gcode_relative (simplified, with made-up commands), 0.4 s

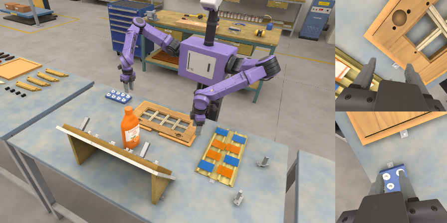R 438 -349 107, 0 0 -100, 100 -1 0, 35. L 461 186 69, 1 -1 -100, -77 -64 0, 66. Base. Camera 1292 537 865, -66 -44 -61, -58 82 4

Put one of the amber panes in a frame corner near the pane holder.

T2 G91 G1 X-7.5 Y67.3 Z-1.1 A-0.2 B0.0 C-16.0 S66.3
